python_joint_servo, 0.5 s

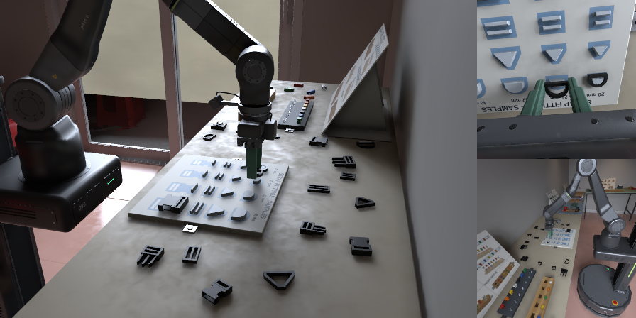R joints -11 41 89 0 50 12, 551 28 42, 0 0 -100, 1 100 0, 33. Torso joints 395. Base. Camera 737 -823 457, -23 88 -41, 97 25 0
arm.servo_j([-0.191, 0.708, 1.559, -0.001, 0.871, 0.205])
arm.gripper.move(0.033)
torso.move(0.395)
base.move(0.000, 0.000, 0.000)

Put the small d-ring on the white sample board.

arm.servo_j([-0.192, 0.717, 1.563, -0.001, 0.859, 0.206])
arm.gripper.move(0.022)
